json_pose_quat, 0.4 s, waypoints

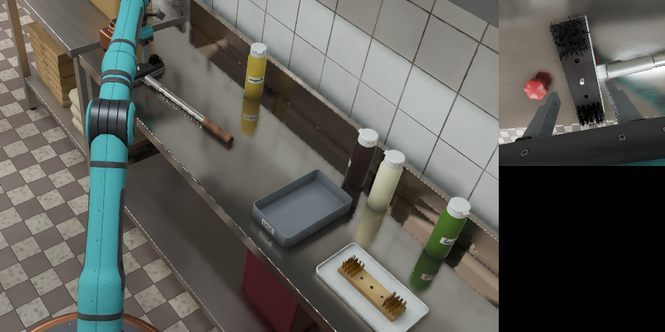R 389 907 83, 0 0 -100, 40 -91 0, 62. Camera 39 -733 1210, 32 64 -70, 93 -36 10
{"arm": {"position": [0.389, 0.907, 0.083], "rotation": [0.002, 0.978, 0.207, -0.001], "gripper": 0.062}}

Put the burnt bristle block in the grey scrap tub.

{"arm": {"position": [0.388, 0.906, 0.024]}}
